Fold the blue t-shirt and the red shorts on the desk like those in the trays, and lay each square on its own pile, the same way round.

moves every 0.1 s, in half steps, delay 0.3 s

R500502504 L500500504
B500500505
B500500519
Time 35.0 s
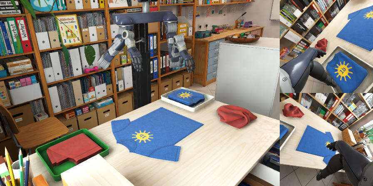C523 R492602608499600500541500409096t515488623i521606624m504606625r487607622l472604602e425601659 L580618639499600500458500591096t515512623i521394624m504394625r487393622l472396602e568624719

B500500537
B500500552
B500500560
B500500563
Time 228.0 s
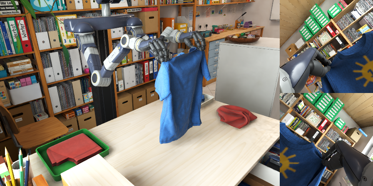C523 R527557475549566444544425450000t516534624i521548625m506546625r488547622l472549609e437596546 L574557517549567444456575550000t515463624i522449626m505450625r488453622l473452609e533588626

R521502468495500496500 L522504470495500496500
R523504467495500496500 L521498468495500496500
R526506468 L520496469495500496500
R526508472496500497500 L516498471494502497500
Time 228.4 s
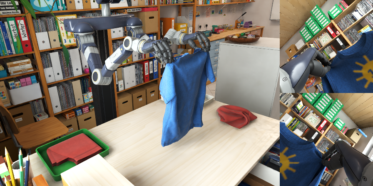C523 R531557468551564442543423452000t516534624i521548625m506546625r488547622l472549609e439593545 L578557510551564442458577548000t515463624i522449626m505450626r488453622l473452609e533585623

R523522479 L510514476494502497500
R517536489496500497500 L501528486494502497500
R498538510498500496500 L488528507496502497500
R478532530500500500500 L470522529497502499500
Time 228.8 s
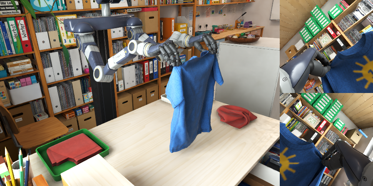C523 R537558461552562441541422454000t516534624i521548625m506546625r488547622l472549609e442588544 L584558502552562441459579547000t515463624i522449626m505450626r488453622l473452609e531580619

R459526547501500502500 L456518549498500501500e501524515
R451518560501500502500 L448518560501500502500e502530521
R449518566504498503500 L443514562504502503500
R449524561505498504500 L441518559504502503500
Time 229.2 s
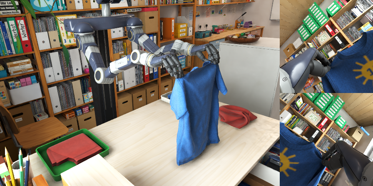C523 R538571459551563442542423452000t516534624i521548625m506546625r488547622l472549609e441593546 L586571500551563442458577547000t515463624i522449626m505450626r488453622l473452609e529584620

R453536552505500504500 L450530554504500503500
R459540547505500504500 L458542548505500504500
R463542545505500504500 L462542543505500504500
R463544545505500504500 L462544543506500503500
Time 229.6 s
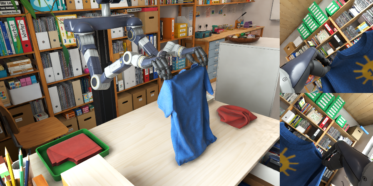C523 R528576471550566444543425451000t516534624i521548625m506546625r488547622l472549609e433605553 L575576513550566443457575549000t515463624i522449626m505450626r488453622l473452609e529597629

R463546545505500504500 L463544545
R462546543505500504500 L463546545504500503500
R464548542e479518520 L462548543505500504500
R464548542504500503500 L463550540
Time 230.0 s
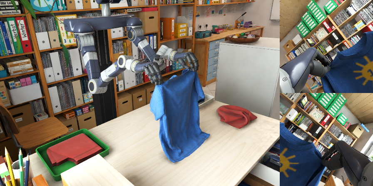C523 R519585481548569446545427448000t516534624i521548625m506546625r488547622l472549609e426614561 L566585522548569446454572552000t515463624i522449626m505450625r488453622l473452609e524606637

R464548542505500504500 L463548540504500503500
R464548542505500504500 L464548542505500504500e487516523
R464550542505500504500 L464548542506500503500
R464548542 L464550542506502503500
